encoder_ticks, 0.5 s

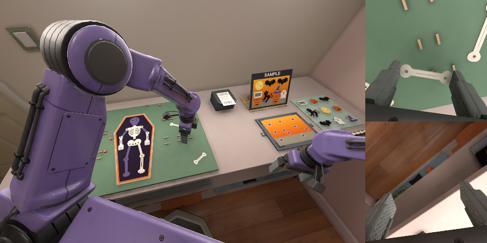R joints 162 24 -3 127 -25 -44 31, 399 -305 898, 0 0 -100, 0 100 0, 94. L joints 140 -6 18 102 0 -45 -50, 486 108 863, 0 0 -100, 100 3 0, 72. Torso joints 698. Base. Head 16 50. Camera 123 21 1409, 61 18 -77, 28 -96 0
3888,2317,2019,3492,1765,1544,2403,94,3639,1981,2254,3209,2046,1539,1485,72,698,0,0,2048,2234,2620

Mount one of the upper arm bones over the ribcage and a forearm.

3888,2317,2020,3492,1765,1543,2404,94,3683,2080,2056,3279,2118,1573,1607,63,697,0,0,2048,2235,2620
